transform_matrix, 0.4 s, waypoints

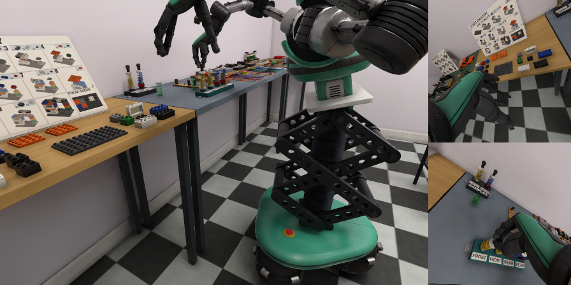R 518 -47 936, 1 0 -100, 90 -45 0, 2, tips 13 38 124, 24 52 125, 5 57 126, -10 43 56, -22 42 51. L 361 432 1021, -1 -1 -100, -98 -19 1, 96, tips 15 12 123, 21 -106 124, 4 -106 125, -13 -107 122, -28 -104 102. Base. Camera 139 951 1042, 29 -87 -41, -95 -30 -3
right matrix: 0.445 0.895 0.007 0.518 0.895 -0.445 0.004 -0.047 0.007 0.005 -1.000 0.936; gripper: 0.002; thumb: 0.013 0.038 0.124; index: 0.024 0.052 0.125; middle: 0.005 0.057 0.126; ring: -0.010 0.043 0.056; little: -0.022 0.042 0.051
left matrix: 0.194 -0.981 -0.012 0.361 -0.981 -0.194 -0.009 0.432 0.007 0.014 -1.000 1.021; gripper: 0.096; thumb: 0.015 0.012 0.123; index: 0.021 -0.106 0.124; middle: 0.004 -0.106 0.125; ring: -0.013 -0.107 0.122; little: -0.028 -0.104 0.102
base: 0.000 0.000 0.000

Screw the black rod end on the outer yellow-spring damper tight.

right matrix: 0.355 0.935 0.006 0.518 0.935 -0.355 0.004 -0.047 0.006 0.004 -1.000 0.935; gripper: 0.000; thumb: 0.015 0.042 0.123; index: 0.024 0.051 0.125; middle: 0.005 0.054 0.125; ring: -0.010 0.041 0.057; little: -0.021 0.041 0.052
left matrix: 0.185 -0.983 -0.005 0.361 -0.983 -0.185 -0.009 0.431 0.008 0.007 -1.000 1.020
